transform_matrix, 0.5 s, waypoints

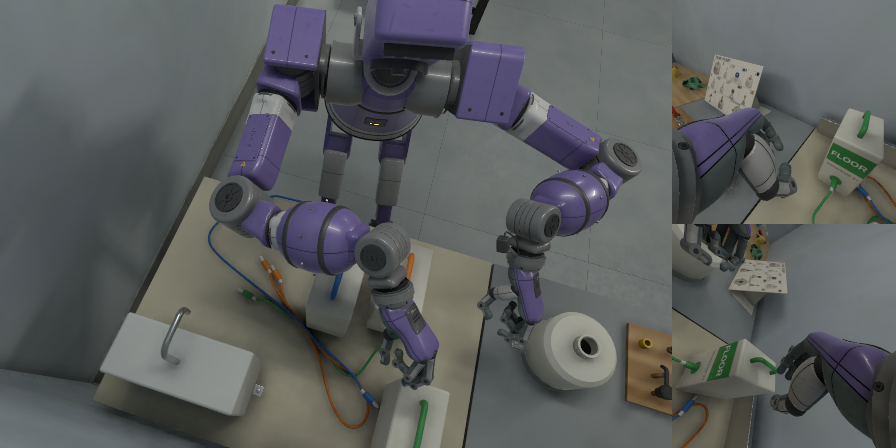R 623 70 1077, 53 -18 -83, 53 83 16, 31, tips 15 23 124, 24 70 125, 6 70 125, -10 40 66. L 517 256 1012, 38 -42 -82, -74 -67 1, 12, tips 17 -28 106, 17 -66 108, 7 -43 74, -10 -40 66. Base. Camera 718 -67 1840, -41 0 -91, -12 99 5
right matrix: -0.663 0.528 0.531 0.623 0.521 0.835 -0.179 0.070 -0.538 0.158 -0.828 1.077; gripper: 0.031; thumb: 0.015 0.023 0.124; index: 0.024 0.070 0.125; middle: 0.006 0.070 0.125; ring: -0.010 0.040 0.066
left matrix: 0.557 -0.738 0.380 0.517 -0.604 -0.675 -0.425 0.256 0.570 0.007 -0.822 1.012; gripper: 0.012; thumb: 0.017 -0.028 0.106; index: 0.017 -0.066 0.108; middle: 0.007 -0.043 0.074; ring: -0.010 -0.040 0.066
base: 0.000 0.000 0.000

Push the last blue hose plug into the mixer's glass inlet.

right gripper: 0.071; thumb: 0.015 -0.011 0.123; index: 0.016 0.105 0.124; middle: 0.006 0.043 0.077
left index: 0.017 -0.067 0.108
